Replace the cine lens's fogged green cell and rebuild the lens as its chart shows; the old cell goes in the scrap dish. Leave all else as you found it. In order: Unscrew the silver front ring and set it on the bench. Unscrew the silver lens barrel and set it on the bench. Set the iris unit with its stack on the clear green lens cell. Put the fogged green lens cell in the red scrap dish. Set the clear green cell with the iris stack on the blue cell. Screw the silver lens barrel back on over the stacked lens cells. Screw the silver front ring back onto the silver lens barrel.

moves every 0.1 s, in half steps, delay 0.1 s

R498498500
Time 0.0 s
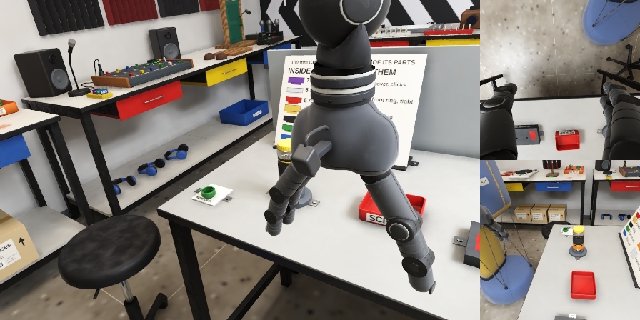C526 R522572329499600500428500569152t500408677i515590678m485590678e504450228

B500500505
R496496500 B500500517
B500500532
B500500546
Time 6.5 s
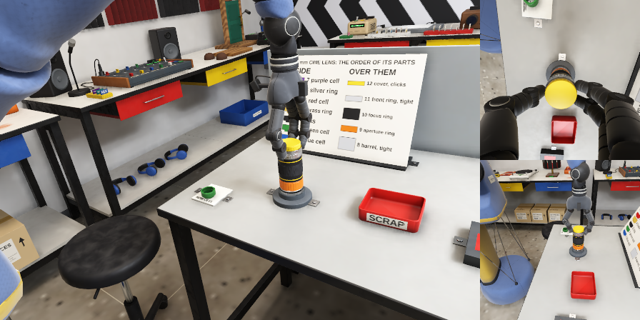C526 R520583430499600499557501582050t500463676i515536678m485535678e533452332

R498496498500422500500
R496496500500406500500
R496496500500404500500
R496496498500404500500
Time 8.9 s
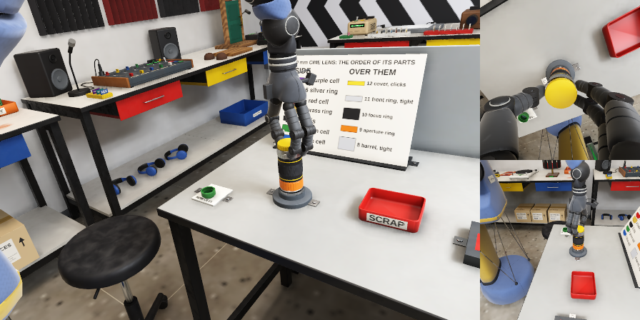C526 R520583431500600499551499414049t500464676i515536678m485535678e509422348

R496498498500400502500
R496498498502404500500
R496498498502406500500
R496498500500426500500e496500512
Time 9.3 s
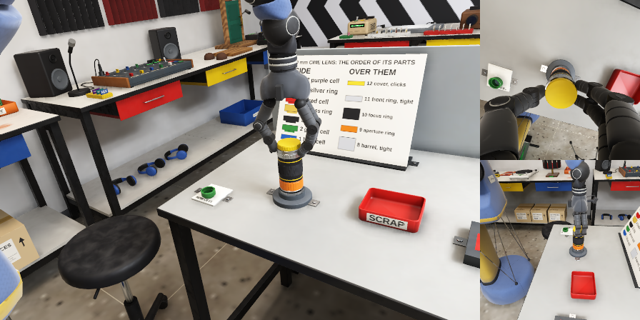C526 R520583431500600499596500471049t500464676i515536678m485535678e503417352

R496498500500464500500
hold
hold
R496498500500498502500t500515496i500487497m500488497e514512497
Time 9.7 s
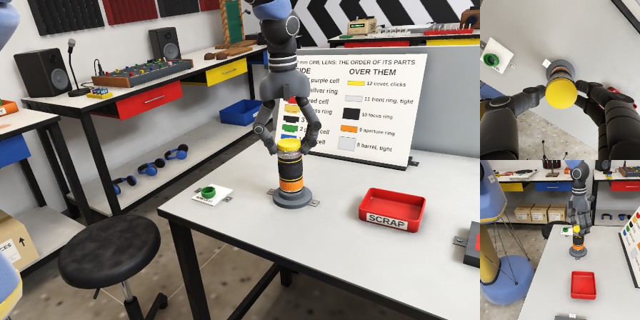C526 R520583430500600499600500496049t500464676i515537678m485535678e502416353

R498496500500494502500t500505499i500495499m500496499e520516491
Rt500499500i500501500m500501500e518514493
Rt500498500i500502500m500502500
R496498500500506500500t500497500i500503500m500503500e518514493
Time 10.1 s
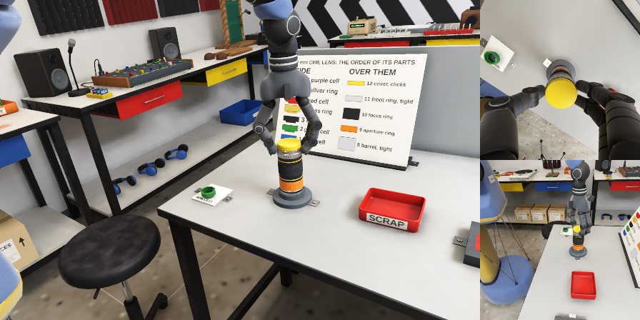C526 R520583430499600499600501499053t500462677i515538678m485537678e504418352

R496498500500518500500t500497500i500503500m500503500e527522487
R498496498500550500500t500497500i500503500m500503500
R498496498500580498500
R498496500500592498500t500498500i500500501m500501500
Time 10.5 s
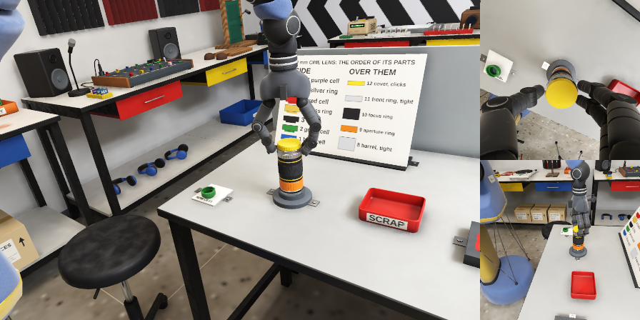C526 R520583431499600499596501472059t500459676i515541678m485541678e508420349

R498496500500594500500i500499500
R498498500500596500500i500499500
R500498500500596500500
R500496500500596500500
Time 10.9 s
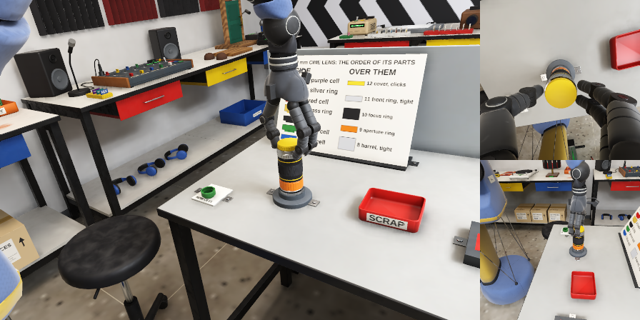C526 R520583431499600500553500415061t500458676i515541678m485541678e514426344

R498496500498596500500
R498498498498596498500
R498498498500594498500
R498498498500594500500
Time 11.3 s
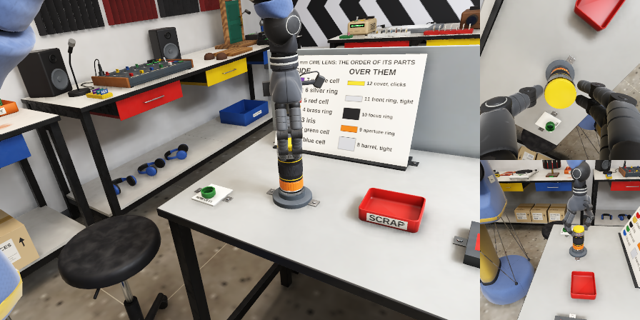C526 R520583431500600499483499401061t500458676i515541678m485541678e519431341

R498496498500596500500
R498496498498596500500
R496496500498594500500
R498498498500594498500
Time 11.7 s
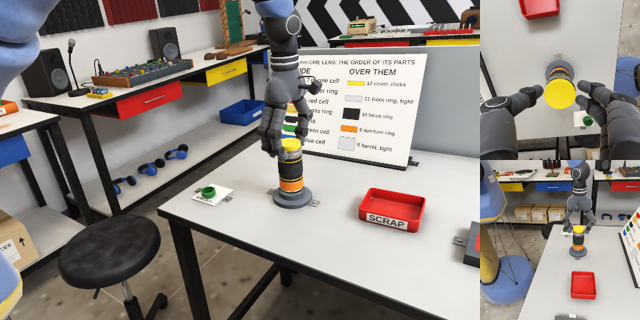C526 R520583431499600499422499438061t500458676i515541678m485541678e524437337

R498498498500596498500
R498496498500596500500
R498496498500596500500
R498498498498596500500
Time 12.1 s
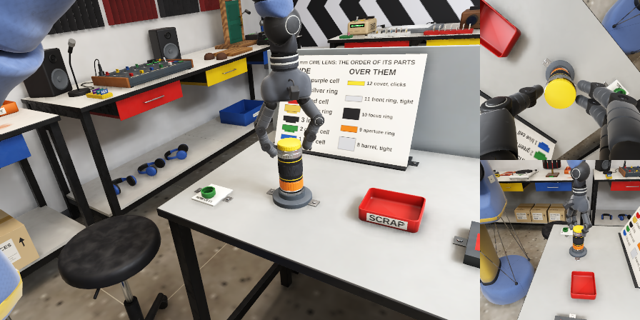C526 R520583431500600500400500506061t500458676i515541678m485541678e527442335

R496498498498594500500
R496496498500594500500
R496496498500596500500
R498496496500596500500
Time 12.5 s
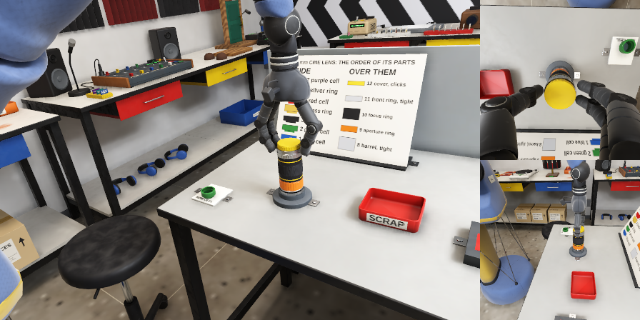C526 R520583431499600499429500571061t500458676i515541678m485541678e530447333

R498496500500596500500
R496498498500596500500
R496498498500594500500
R496496498500594500500
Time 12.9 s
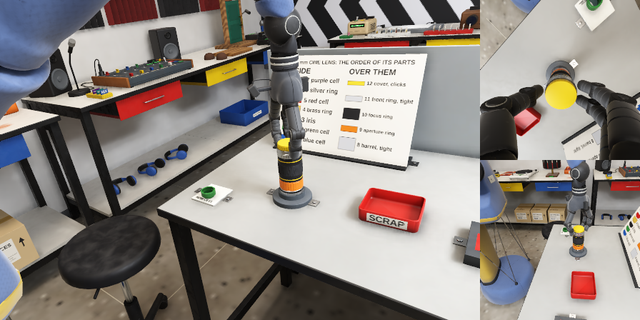C526 R520583430499600500495500600061t500458676i515541678m485541678e533451332

R498496498498596500500e512526502
R496496500498596500500
R496498500500570498500
R498498500500530498500
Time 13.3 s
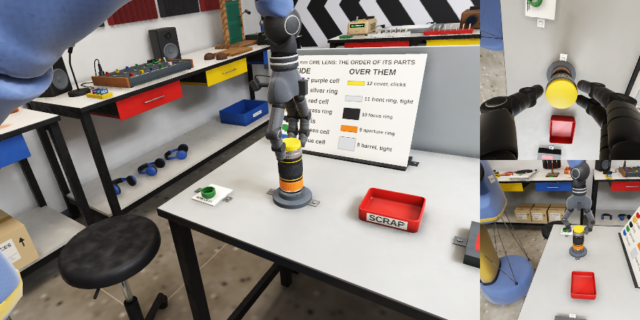C526 R520583430499600499561501580061t500458676i515541678m485541678e535455331

R498496498500506500500
hold
Rt500501500i500499500m500499500
R498498500500496500500t500509500i500491500m500491500
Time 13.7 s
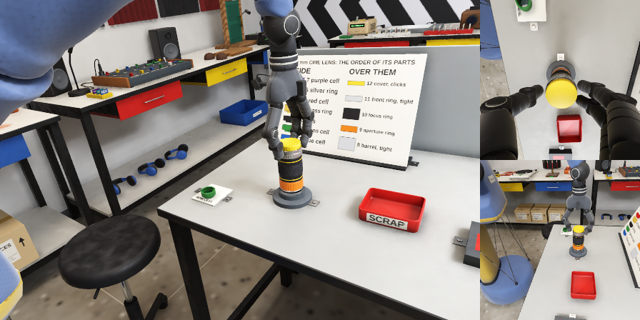C526 R520583430499600499566501575061t500458676i515541678m485541678e535456331

R498498500500494500500t500502500i500498500m500498500
R498496498500492500500t500509499i500493499m500493499
R496496498500494500500t500514496i500489497m500490497
R496496498500494500500t500519495i500485497m500486497
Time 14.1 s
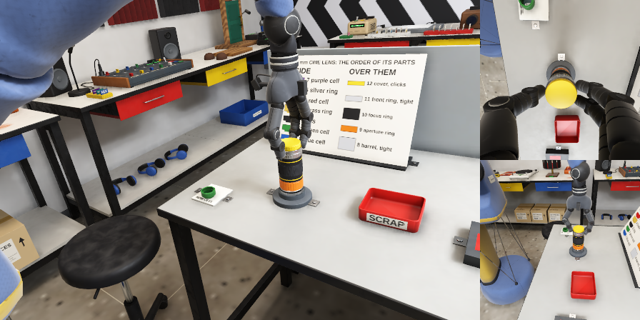C526 R520583430499600499563501578051t500463676i515537678m485537678e535456331

R496496500500494500500t500517495i500485497m500486497
R498496500502470500500t500519495i500483496m500484497
R498496498502434500500
R498496498500412500500
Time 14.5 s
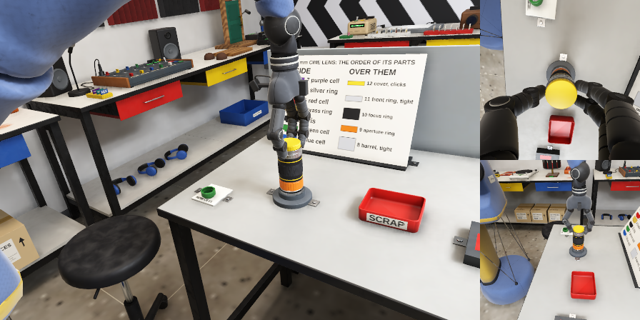C526 R520583430499600500548501588049t500464676i515536678m485535678e535455331

R498496500500406500500e494490508
R496496500500406500500
R496496498500404500500
R496496498500404500500
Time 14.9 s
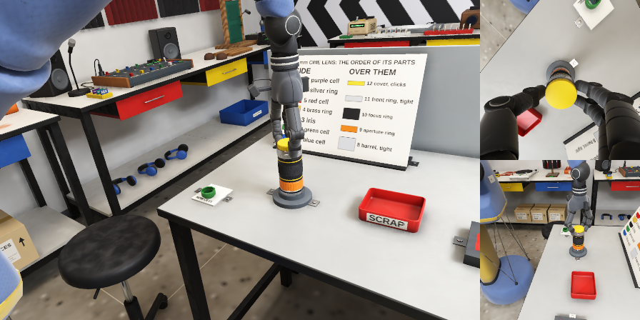C526 R520583430499600499479501598049t500464676i515536678m485535678e533452332

R496496500502406500500
R496496498502406500500
R496496498500404500500
R496496498500404500500
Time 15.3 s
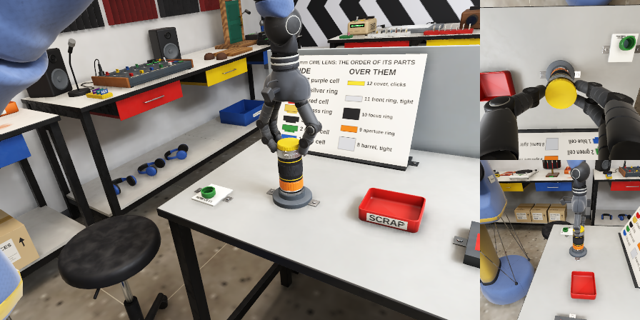C526 R521583431500600500419500559049t500464676i515536678m485535678e530447333

R494496500500406500500
R496496498500406500500
R496496498500406500500e492490508
R496496498500406502500
